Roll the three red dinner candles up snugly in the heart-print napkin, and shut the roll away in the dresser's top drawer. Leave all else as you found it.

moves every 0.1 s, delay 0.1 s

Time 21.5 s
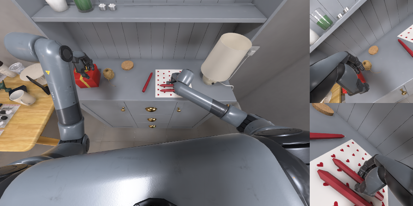C561 R532651369500600500494500600024t517526624i525567625m506567625r486565621e595600277 L416594343500600500500500400037t517480624i526426625m506426625r485426621e418611260

hold
R500492500
R500481500
R492475501500494500500t500497500i500503500m500503500r500503500
R480476502500486500500e503488515
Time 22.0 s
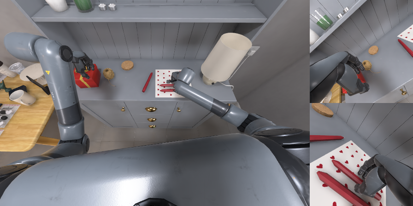C562 R532647369500600500494500600027t517525624i525568625m506568625r485569621e596599278 L416594343500600500500500400037t517480624i526426625m506426625r485426621e418611259

R469483504500478500500
R461492505500473500500
R457498505500470500500
R455499506500469500500
R456499506500469500500
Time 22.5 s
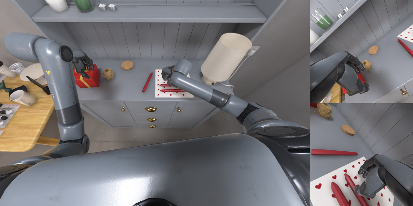C561 R516640371501600500455500589032t517522624i526571625m506571625r485572621e593593288 L416594343500600500500500400037t517480624i526426625m506426625r485426621e418611259

R456498505500469501500
R456498505500470501500
R456498506500469500500
R461499505500472500500
R469499504500479501500
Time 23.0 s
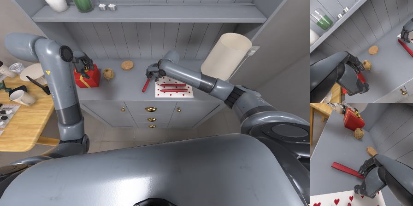C561 R492640374501600500414501550032t517522624i526571625m506571625r485572621e580586305 L416594343500600500500500400037t517480624i526426625m506426625r485426621e418611260

R480499502500487501500
hold
R500500500500499500500
hold
hold
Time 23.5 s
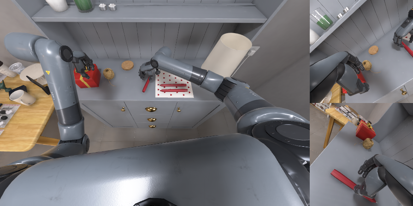C561 R483639375500600500405500531032t517522624i526571625m506571625r485572621e572584310 L416594343500600500500500400037t517480624i526426625m506426625r485426621e418611260

R500506501
R500516504
R500521505
R500519504
R501517502
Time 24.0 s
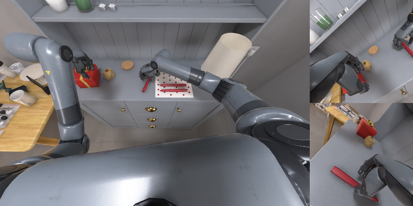C561 R483645376500600500405500531032t517522624i526571625m506571625r485572621e570585310 L416594343500600500500500400037t517480624i526426625m506426625r485426621e418611260

R500516500
R500511499
R500505499
hold
Rt500501500m500499500r500499500
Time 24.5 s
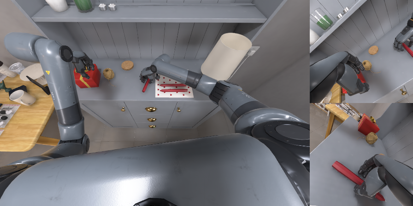C561 R483652377500600500405500531032t517522624i526571625m506571625r485572621e568587309 L416594343500600500500500400037t517480624i526426625m506426625r485426621e418611259

Rt500506500i500495500m500494500r501494500
hold
Rt500505500i500495500m500494500r501494500
Rt500504500i500495500m500494500r501494500
Rt500504500i500495500m500494500r501494500
